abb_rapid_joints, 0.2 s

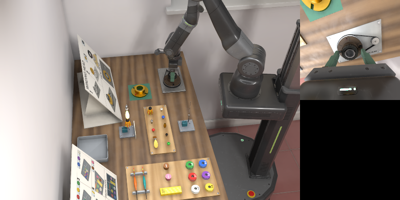R joints 15 47 109 1 24 166, 415 -159 65, 0 1 -100, -3 -100 -1, 70. Torso joints 528. Camera 466 1254 1341, 4 -69 -72, -100 -5 0
MoveAbsJ [14.6,47.1,108.6,0.7,24.4,166.4], vmax, fine, tool0;
g_MoveTo 70.0;
Set_torso [528.2];

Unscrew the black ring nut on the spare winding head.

MoveAbsJ [14.4,47.1,108.8,-0.5,24.1,167.2], vmax, fine, tool0;
g_MoveTo 30.0;
